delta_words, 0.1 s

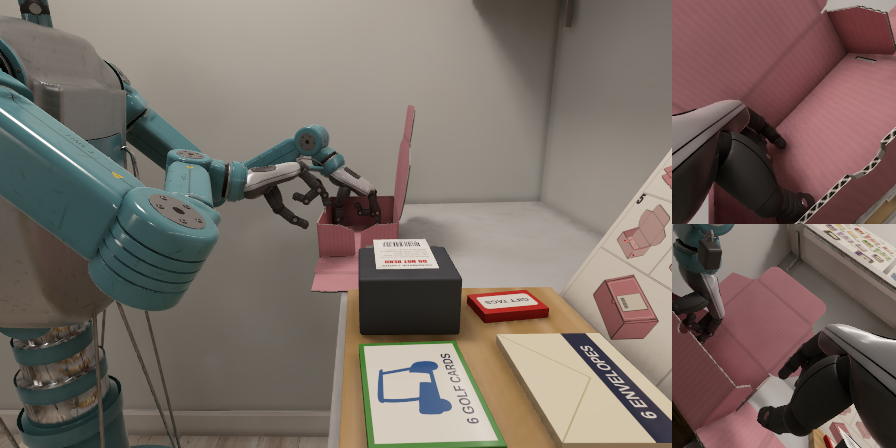R -47 192 736, 60 78 20, 74 -63 25, 24, tips 15 19 124, 15 74 125, 7 43 74. L 43 281 931, 0 100 -2, -98 1 21, 41, tips 15 -9 124, 15 -86 126, 6 -44 73. Base. Camera 1118, -1 28 96, 100 4 0

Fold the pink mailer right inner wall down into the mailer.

R left 9 down 20 near 30 tipnear 1 cw 12 tipright 5 open 1t500500500i500500500m500500500 L left 4 down 17 away 2 tipaway 1 tipleft 2 open 4t500503500i500498500m500500499 B500500500
